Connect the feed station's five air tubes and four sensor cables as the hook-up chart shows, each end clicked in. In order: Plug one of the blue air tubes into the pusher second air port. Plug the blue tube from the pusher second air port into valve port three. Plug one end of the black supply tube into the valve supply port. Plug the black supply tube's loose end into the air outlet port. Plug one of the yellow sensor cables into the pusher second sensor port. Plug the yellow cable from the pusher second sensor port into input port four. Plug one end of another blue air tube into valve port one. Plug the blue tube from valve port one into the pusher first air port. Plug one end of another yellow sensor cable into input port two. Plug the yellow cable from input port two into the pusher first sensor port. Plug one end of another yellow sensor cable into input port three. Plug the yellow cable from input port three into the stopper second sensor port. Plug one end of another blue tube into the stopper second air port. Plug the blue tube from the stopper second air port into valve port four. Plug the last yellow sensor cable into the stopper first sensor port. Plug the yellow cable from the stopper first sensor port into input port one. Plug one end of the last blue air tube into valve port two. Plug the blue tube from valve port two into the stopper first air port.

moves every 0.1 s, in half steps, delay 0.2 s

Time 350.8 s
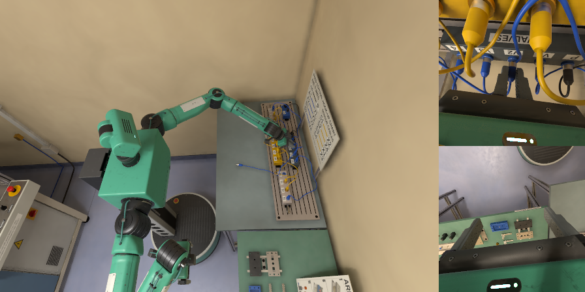C556 R443736270500600500500500600110e390719204 L581806442568573490515499599013e464736488

L498476501
L498480501
hold
hold
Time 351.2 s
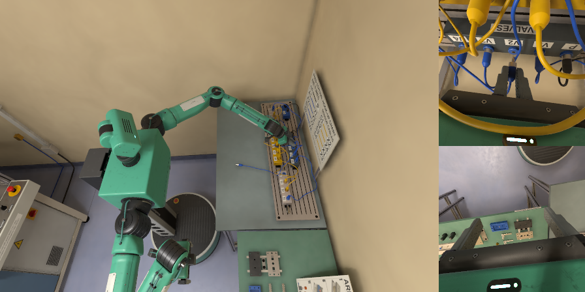C556 R443736270500600500500500600110e390719204 L581802442568573490515499599013e464735489

hold
hold
L485500500
L473504498
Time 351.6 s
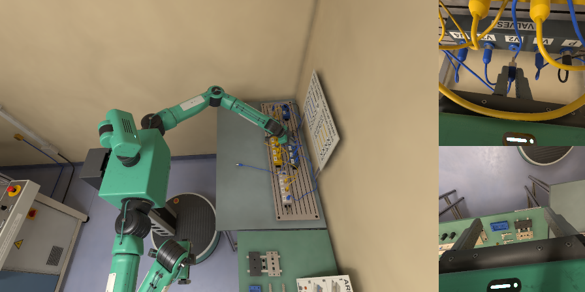C556 R443736270500600500500500600110e390719204 L581800442568573491515499599013e464734489

L470508500
L470512501
L479514507
L488516512
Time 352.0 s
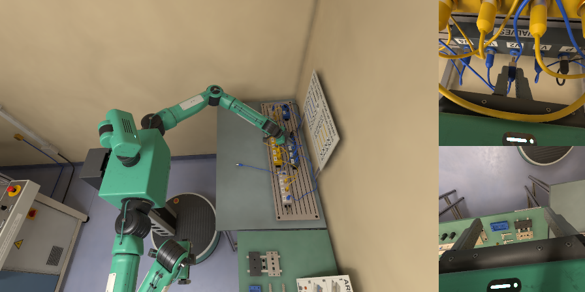C556 R443736270500600500500500600110e390719204 L577801442568573491515499599013e462735492

L494510518e495496504
L495504526
L496496528
L496498528
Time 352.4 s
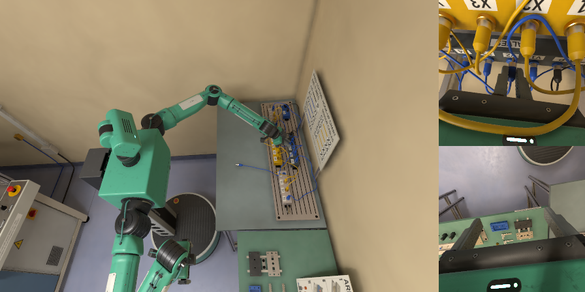C556 R443736270500600500500500600110e390718204 L574805444568573490515499599013e460735494

L499498524
L499498518
L499498503
L497498488
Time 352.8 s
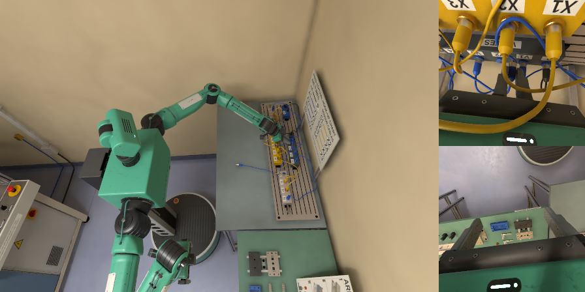C556 R443736270500600500500500600110e390718204 L574805449568573490515499599013e458735496

L498498479
L498496479
L498496479
L498498479
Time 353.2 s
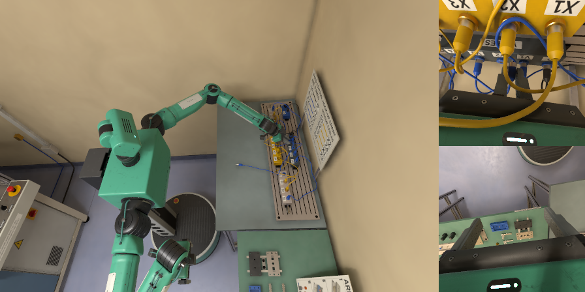C556 R443736270500600500500500600110e390718204 L574805448568573491515499599013e459735495

L502494480
L508490484
L515486489
L519486494
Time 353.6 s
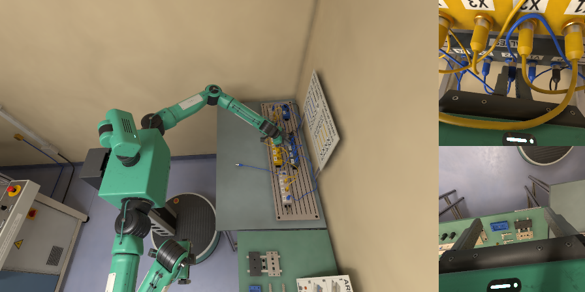C556 R443736270500600500500500600110e390718204 L574804443568573491515499599013e460736493

L523486497
L522488500e516492481
L513492501
hold
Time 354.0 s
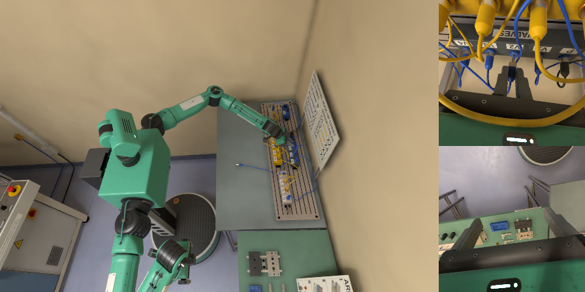C556 R443736270500600500500500600110e390718204 L579802442568573490515499599013e463735490

hold
hold
hold
L496502500508500492500
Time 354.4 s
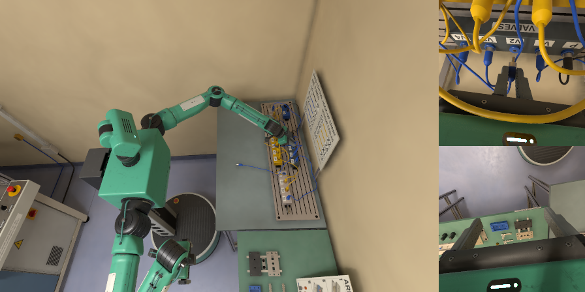C556 R443736270500600500500500600110e390718204 L581801442568573490515499599013e464734489

L492506497517502484500
L492508492524502484500
L495504493525502487500
L497504493522500491500
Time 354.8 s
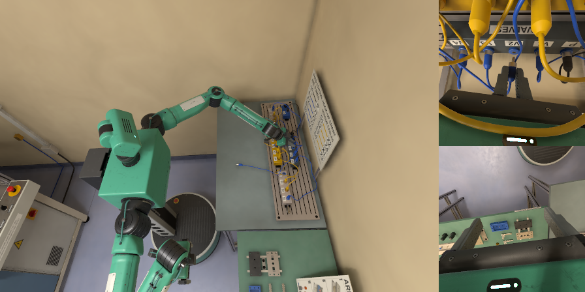C556 R443736270500600500500500600110e390718204 L580802441573568496516490598013e464735489

L496506495519500494500
hold
L498498501504500498500
hold
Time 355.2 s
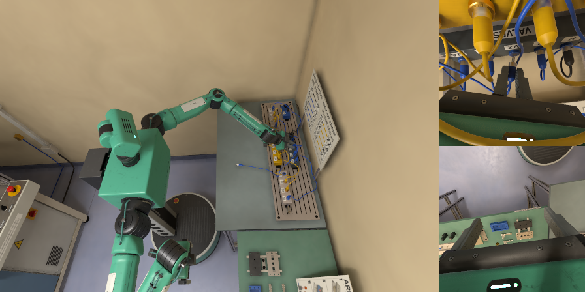C556 R443736270500600500500500600110e390718204 L579804440577564506515474595013e465737487

hold
L499502503499500498500
L500506504
L500506504497500499500
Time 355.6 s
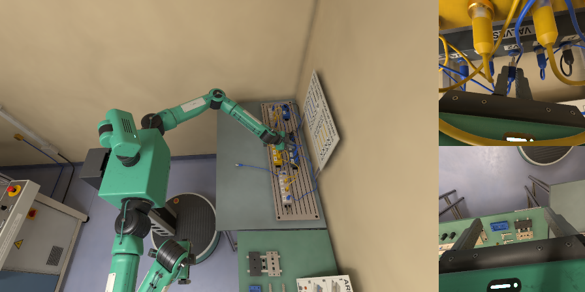C556 R443736270500600500500500600110e390718204 L580804440577564506515473595013e465738487

L500504504
L497504503499500498500
L497504503
L499504503496500502500
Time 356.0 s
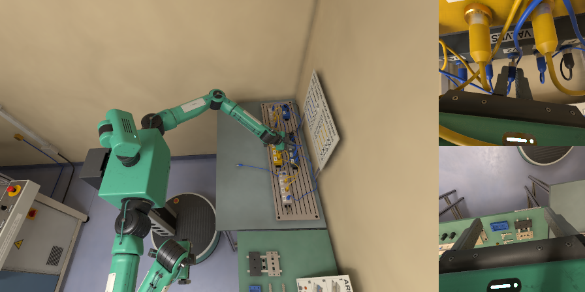C556 R443736270500600500500500600110e390718204 L580805440577563505515474595013e465739487

L500504506493500503500e500492500
L500504506486500503500
L500504506484500504500
L501504508483500505500
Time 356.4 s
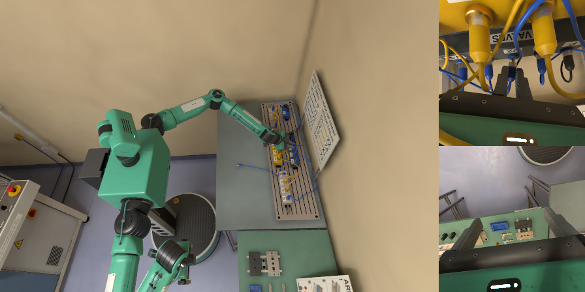C556 R443736270500600500500500600110e390718204 L580805440577564502515478596013e464738487

L501504508481498506500
L501504508479498507500
L500504506481500506500
L500502504489500505500
